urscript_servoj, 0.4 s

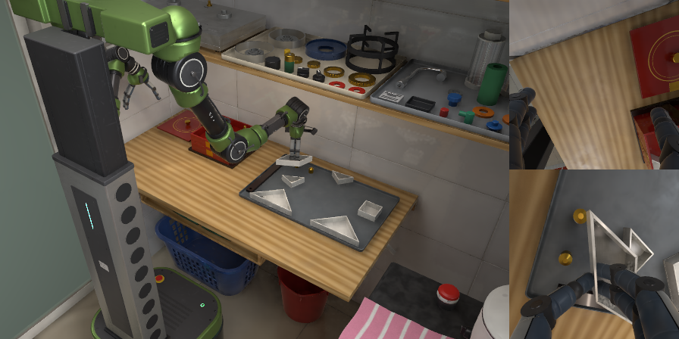R joints 12 21 77 18 -74 141, 610 -312 88, -16 -8 -98, -88 -44 18, 0, tips 0 -7 144, 12 7 146, -12 7 147. L joints 31 -5 134 32 -101 140, 402 344 237, 0 0 -100, 91 -41 0, 126, tips 0 75 145, 12 -74 147, -12 -74 147. Torso joints 708. Base. Camera -796 -1097 1183, 66 47 -59, 57 -82 -1
servoj([0.2031, 0.3583, 1.3514, 0.3185, -1.2970, 2.4550]) # right
rq_move(255) # right
set_thumb([0.000, -0.007, 0.144]) # right
set_index([0.012, 0.007, 0.146]) # right
set_middle([-0.012, 0.007, 0.147]) # right
servoj([0.5357, -0.0799, 2.3401, 0.5629, -1.7709, 2.4409]) # left
rq_move(0) # left
set_thumb([0.000, 0.075, 0.145]) # left
set_index([0.012, -0.074, 0.147]) # left
set_middle([-0.012, -0.074, 0.147]) # left
set_torso([0.708])
set_base([0.000, 0.000, 0.0000])

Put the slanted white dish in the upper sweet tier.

servoj([0.1292, 0.3268, 1.4640, 0.5107, -1.6667, 1.8497]) # right
set_thumb([0.000, 0.016, 0.131]) # right
set_index([0.012, -0.011, 0.136]) # right
set_middle([-0.012, -0.013, 0.136]) # right
set_base([0.000, 0.000, 0.0001])
